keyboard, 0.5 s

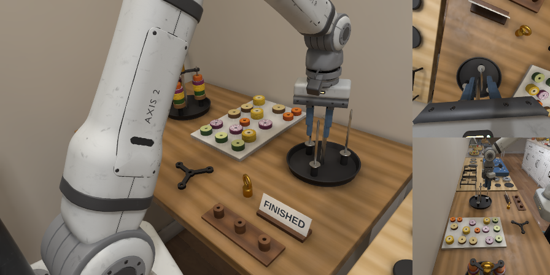R 217 393 627, 0 100 0, -92 0 39, 26. Base. Camera 1393, -6 52 85, 99 11 0

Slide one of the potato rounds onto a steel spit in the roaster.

> a20 r98 w33 k4 e11 j2
